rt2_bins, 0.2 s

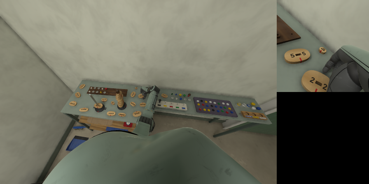R 516 -463 19, 9 19 -98, 92 -39 1, 46, tips 21 11 149, 19 100 150, 8 53 90, -13 48 80. Base. Head -40 54. Camera 84 -45 887, 46 -38 -80, -64 -77 0

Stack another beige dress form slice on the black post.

0 128 128 129 128 128 128 192 128 132 128 128 123 128 128 128 128 128 128 128 128 128 128 128 128
